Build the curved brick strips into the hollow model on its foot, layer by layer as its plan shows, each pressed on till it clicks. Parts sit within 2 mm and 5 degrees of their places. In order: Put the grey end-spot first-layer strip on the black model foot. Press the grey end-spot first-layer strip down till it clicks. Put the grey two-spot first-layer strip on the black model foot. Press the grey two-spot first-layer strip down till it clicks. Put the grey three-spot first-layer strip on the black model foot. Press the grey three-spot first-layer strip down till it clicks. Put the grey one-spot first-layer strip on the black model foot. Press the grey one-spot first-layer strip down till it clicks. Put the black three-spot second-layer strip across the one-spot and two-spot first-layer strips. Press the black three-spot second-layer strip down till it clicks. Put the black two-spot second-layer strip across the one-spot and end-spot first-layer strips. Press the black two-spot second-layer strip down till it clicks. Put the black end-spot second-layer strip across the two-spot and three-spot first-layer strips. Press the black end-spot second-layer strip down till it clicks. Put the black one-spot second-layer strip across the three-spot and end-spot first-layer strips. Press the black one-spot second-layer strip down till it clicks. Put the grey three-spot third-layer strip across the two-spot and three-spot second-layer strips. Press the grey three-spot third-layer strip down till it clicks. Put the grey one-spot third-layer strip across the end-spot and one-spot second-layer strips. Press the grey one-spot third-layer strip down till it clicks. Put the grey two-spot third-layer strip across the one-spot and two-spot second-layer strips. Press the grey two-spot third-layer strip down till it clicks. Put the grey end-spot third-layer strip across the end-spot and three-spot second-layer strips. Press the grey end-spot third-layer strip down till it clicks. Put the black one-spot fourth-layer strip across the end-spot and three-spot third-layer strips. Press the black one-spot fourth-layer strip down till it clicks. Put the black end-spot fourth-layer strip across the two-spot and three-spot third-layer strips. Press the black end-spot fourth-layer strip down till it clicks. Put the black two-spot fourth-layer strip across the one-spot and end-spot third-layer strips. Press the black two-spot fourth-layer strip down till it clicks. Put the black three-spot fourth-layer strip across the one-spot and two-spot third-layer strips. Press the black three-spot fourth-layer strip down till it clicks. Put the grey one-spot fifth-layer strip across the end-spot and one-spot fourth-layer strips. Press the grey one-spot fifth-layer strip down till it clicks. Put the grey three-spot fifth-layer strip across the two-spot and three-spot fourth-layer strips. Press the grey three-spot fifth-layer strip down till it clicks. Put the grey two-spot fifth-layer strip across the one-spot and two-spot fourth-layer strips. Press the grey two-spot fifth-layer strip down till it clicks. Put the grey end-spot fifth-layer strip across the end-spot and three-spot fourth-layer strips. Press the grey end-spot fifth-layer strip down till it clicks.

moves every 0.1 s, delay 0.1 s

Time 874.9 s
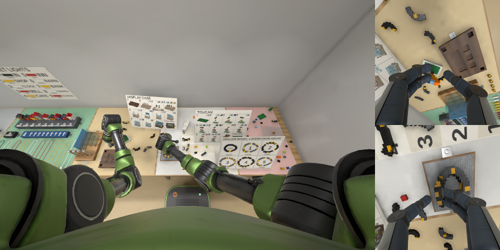C559 R461734340500600498490498400022t500479646i512519647m488519647e521647271 L377706338491599512438504421023t500520646i512481647m488481647e431653267 E500559

R520439492499521498500 L542525528494539502500
R538445485498524498500 L546527531494543502500
R558463478498525497500 L549528533494546501500
R571480473498526497500 L550528533495547500500
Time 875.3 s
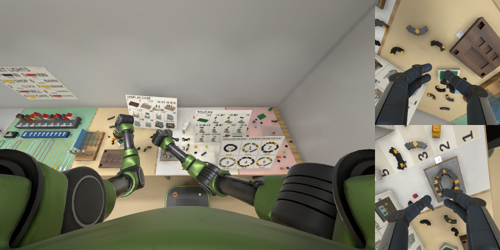C559 R466716338501600497470498405023t500479646i512519647m488519647e526650267 L389713347494599508413499451023t500521646i512481647m488480647e435653268 E500559

R579493470498526497500 L551528533495547499500
R581498469498526497500 L550529533496547499500
R582499469498526497500 L549530533496547499500
R581500469498526497500 L547532532497547498500
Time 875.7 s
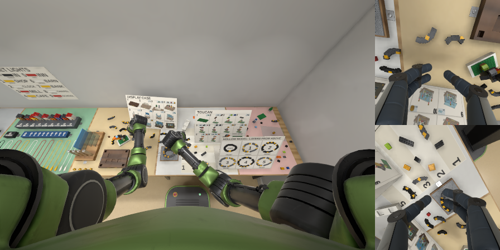C559 R489711330502600495444497417023t500479646i512519647m488519647e540655257 L405723358497600503400497503023t500521646i512481647m488480647e438653271 E500559

R582500469498526497500 L540532528497542498500
R581501469498526497500 L532531521498536497500
R582501468498526498500 L521527514499528498500
R581500468498526498500 L512522507500520498500
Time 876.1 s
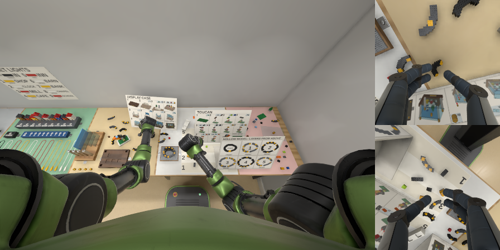C559 R515710320502600492422497437023t500479646i512519647m488519647e552657244 L419734368500600499413500550023t500521646i512481647m488480647e440651277 E500559

R581500468498526498500 L505513503501512498500
R581500468498526498500
R581501468498526499500
R581501469498526499500 L500500499500500500500
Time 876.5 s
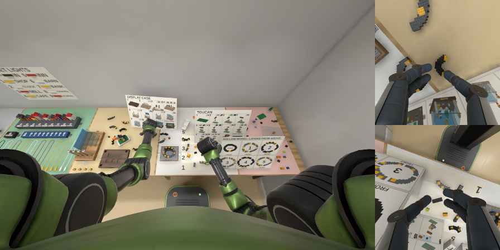C559 R541710310500599490407496462023t500479646i512519647m488519647e558656229 L422739370502600499424502565023t500521646i512481647m488480647e440650279 E500559

R581500469499526500500 L500500499
R581500469499526500500
R582500468498526501500
R582500468497526502500
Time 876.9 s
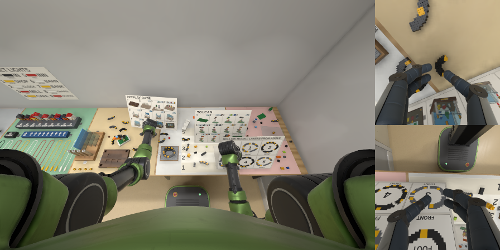C559 R568710300496599488401494491023t500479646i512519647m488519647e552654219 L422740370502600498424502565023t500521646i512481647m488480647e440650280 E500559

R582501468498526502500
R582501468500526500500
R581501468503526496500
R579502467505526492500
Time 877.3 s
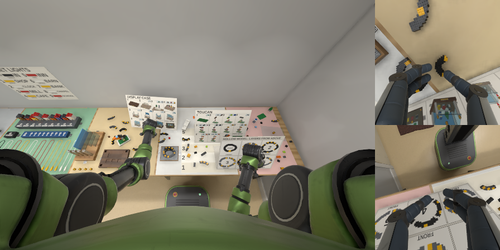C559 R594711290488599489403491520023t500479646i512519647m488519647e542654224 L422740370502600499424502565023t500521646i512481647m488480647e440650280 E500559

R569509471506523490500
R556517476505520490500
R537523484504515492500
R521524490502511494500
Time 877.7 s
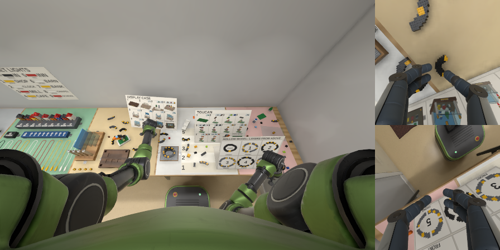C559 R617713281494600498411496545023t500479646i512519647m488519647e540656233 L422740370502600498424502565023t500521646i512481647m488480647e440650279 E500559

R509517495501507496500
hold
R501503499
R500501499500500499500
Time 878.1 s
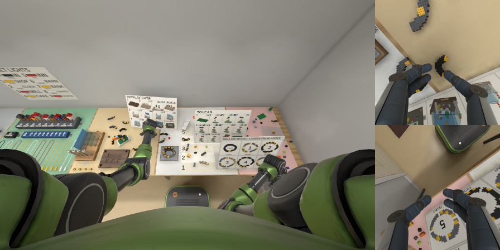C559 R622719279499600500416499554023t500479646i512519647m488519647e541656234 L422740370502600498424502565023t500521646i512481647m488480647e440650279 E500559

hold
hold
hold
hold
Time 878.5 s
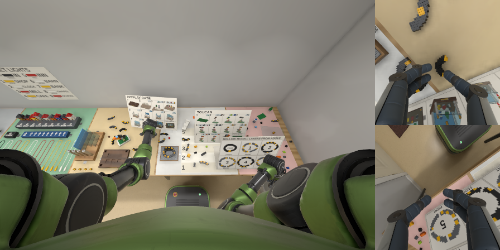C559 R622719279500600500416500554023t500479646i512519647m488519647e541656234 L422740370502600498424502565023t500521646i512481647m488480647e440650279 E500559

L499500499
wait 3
L499506500
R499500499 L499514500500501500500
L499519500
L499519500
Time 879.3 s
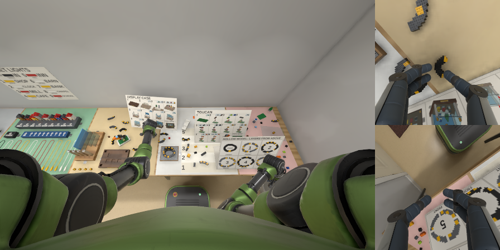C559 R622719279500600500416500554023t500479646i512519647m488519647e541656234 L422742370502600498424502565023t500521646i512481647m488480647e439650281 E500559

L499515499
L499511499
L500506499
hold
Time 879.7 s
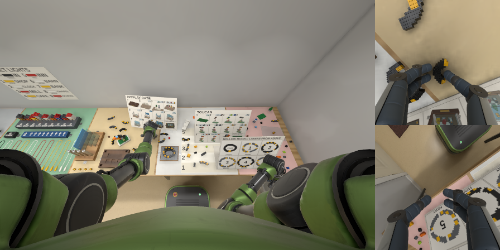C559 R622720279500600500416500554023t500479646i512519647m488519647e541656234 L421747370502600498424502565023t500521646i512481647m488480647e439648285 E500559

hold
hold
Lt500496500i500505500m500504500
Lt500495500m500505500
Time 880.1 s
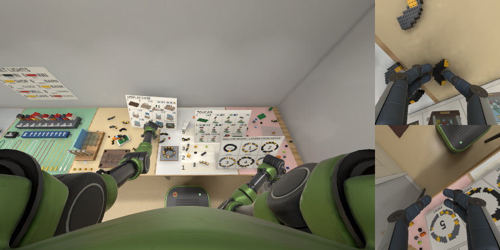C559 R622720279500600500416500554023t500479646i512519647m488519647e541656234 L421748370501600498424502565023t500521645i512481647m488480647e439647285 E500559

Lt500495500i500505500m500505500
Lt500495500i500506500m500505500
Lt500495500i500506500m500505500
Lt500494500i500503500m500505500
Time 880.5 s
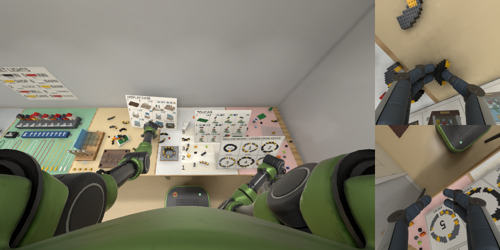C559 R622720279500600500416500554023t500479646i512519647m488519647e541656234 L421748370501600499424502565013t500517646i512487647m488486647e439647285 E500559

Lt500499499i500500499m500503499
L500501498t500495498i500504498
Lt500494497i500506498m500503498
L500503498
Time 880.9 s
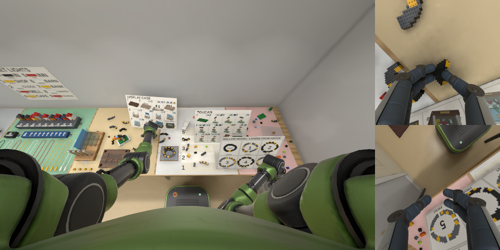C559 R622720279500600500416500554023t500479646i512519647m488519647e541656234 L421748370501600499424502565012t500516646i512488647m488487647e439647285 E500559

L500505498i500505499
hold
hold
hold
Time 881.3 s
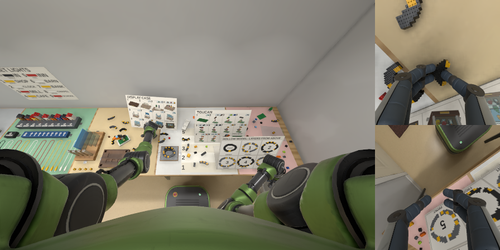C559 R622720279500600500416500554023t500479646i512519647m488519647e541656235 L421748371501600499424502565011t500515645i512488647m488487646e439647286 E500559

hold
L500494498
L501482497500499500500
R500499499 L507465493500496500500
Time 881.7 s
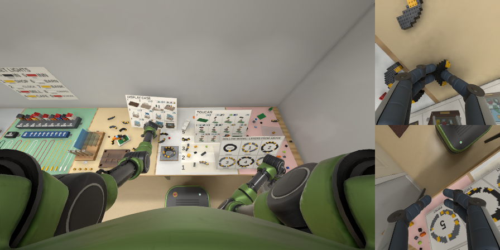C559 R622720279500600500416500554023t500479646i512519647m488519647e541656234 L421748370501600498424502565011t500515645i512488647m488487646e439647286 E500559

L517454486500492500500
L533460474500486500500
L547473463500481500500
L556487457500478500500
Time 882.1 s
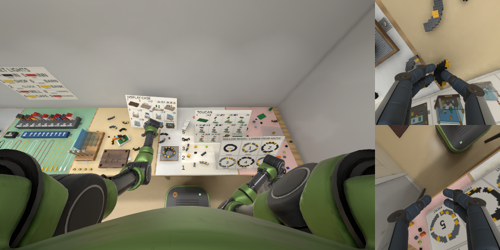C559 R622719279500600500416500554023t500479646i512519647m488519647e541656234 L428735365501600499418502557011t500515645i512488647m488487646e441652275 E500559

L560494455500476500500
L561498454500476500500
L561500453500476500500
L561500452499476499500
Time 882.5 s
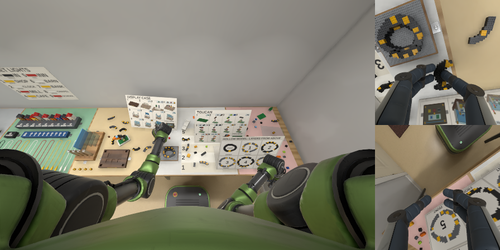C559 R622720279500600500416500554023t500479646i512519647m488519647e541656234 L447733351501600500406501534011t500515645i512488647m488487646e445655264 E500559

L559500453499476499500
L554502458499478499500
L545505465499481500500
L533510474499486500500
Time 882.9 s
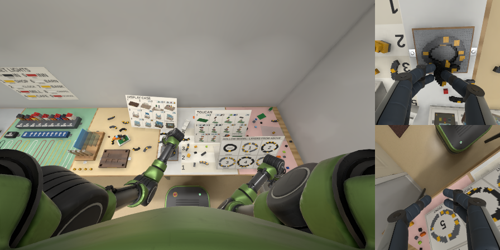C559 R622720279500600500416500554023t500479646i512519647m488519647e541656235 L466733337502600501400502509011t500515645i512488647m488487646e448656259 E500559

L521512483499490500500t500496499i500506497
L511510490499494499500
hold
hold
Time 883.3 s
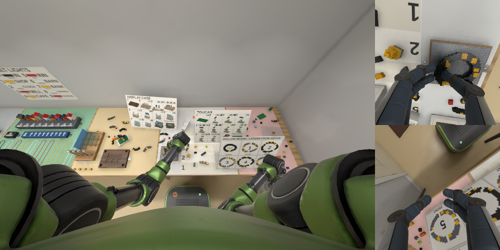C559 R622720279500600500416500554023t500479646i512519647m488519647e541656234 L473737331501600500400501498011t500516645i512488647m488487646e450656259 E500559

hold
hold
L500501499500498500500
L501504499500497500500
L500505499
